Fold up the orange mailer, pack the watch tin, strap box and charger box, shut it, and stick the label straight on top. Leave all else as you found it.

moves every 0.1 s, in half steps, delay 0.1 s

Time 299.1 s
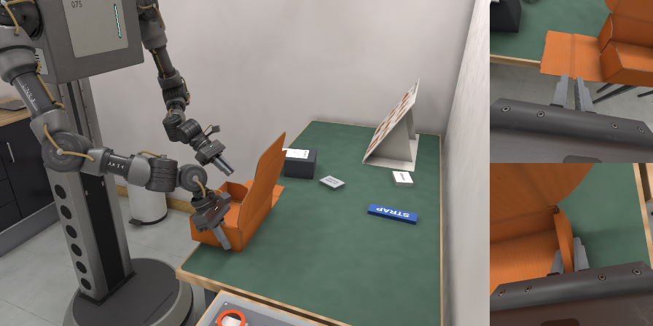C526 R484663454543588480458500409009e387594462 L484652543570559458448500414013e426606634

L504504495502500501497
hold
R500542497498500493490 L505508494502500501495
R501536498 L500540487
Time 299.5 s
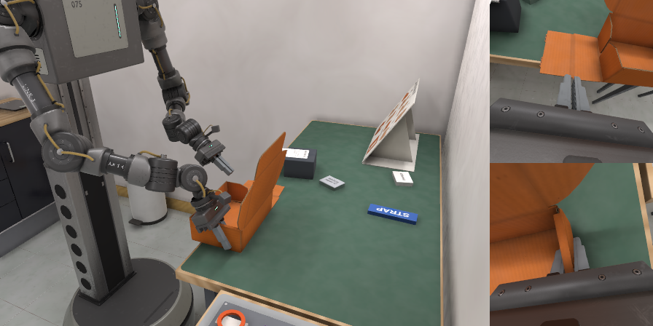C526 R484663454543588480458500409009e387594462 L484652542570558458448500414004e426606634

R502526501 L494580479
R502524501 L508592470
L531578466
L549560468
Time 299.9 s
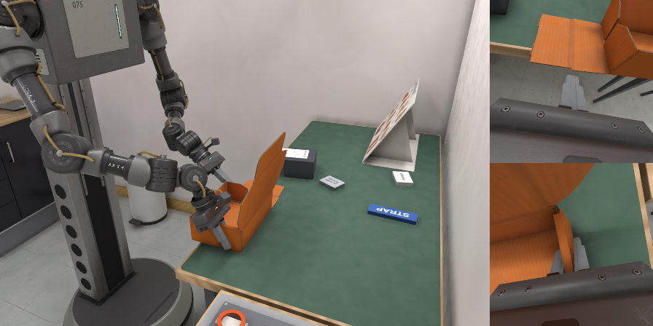C526 R484663454543588480458500409010e387595462 L484665539570559458448500414000e424608628

L553548469499500502500
L539522478
R503524500498500493500 L513492490e517498499
L497464492
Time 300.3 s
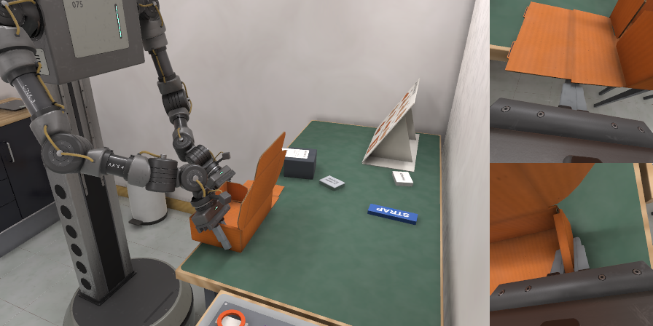C526 R484663454543588480458500409009e387594462 L492674533570558458449500414000e428608618

L493444484
L490442468
L483450452
L478464442
